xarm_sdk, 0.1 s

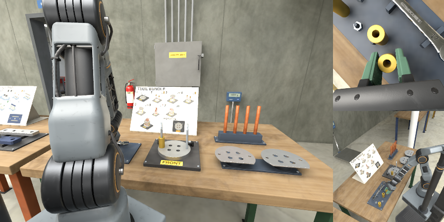R 302 295 51, 15 58 -80, 97 -25 0, 27. Base. Camera -77 -261 392, 83 49 -28, 50 -86 -1
arm.set_servo_cartesian([302.1, 294.6, 51.3, 180.0, -36.8, 75.7])
arm.set_gripper_position(249)
base.move(0.0, 0.0, 0.0)

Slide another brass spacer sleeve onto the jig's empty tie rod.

arm.set_servo_cartesian([308.9, 282.1, 86.6, 180.1, -36.6, 73.4])
arm.set_gripper_position(0)
base.move(0.1, 0.0, 0.0)
